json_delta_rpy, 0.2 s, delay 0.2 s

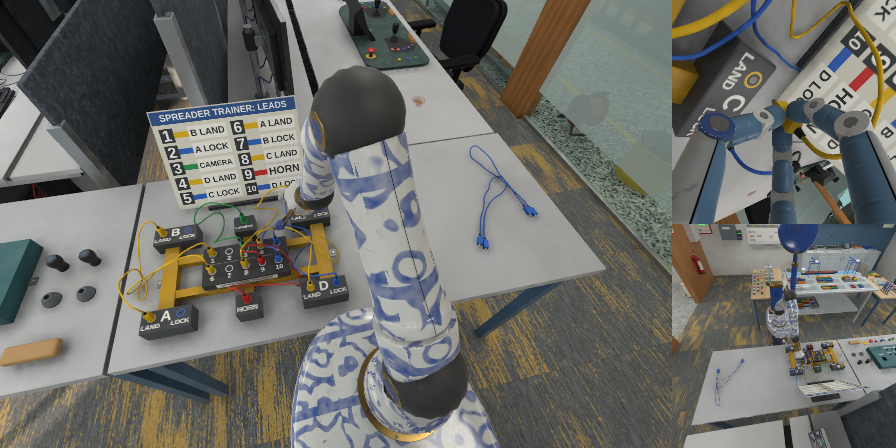R 582 118 916, 62 16 -77, 75 17 64, 6, tips 0 -8 145, 11 5 146, -12 5 146. Base. Camera 11 135 1585, 56 -13 -81, -23 -97 0

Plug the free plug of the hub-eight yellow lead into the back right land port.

{"arm": {"grip": 0.00}}
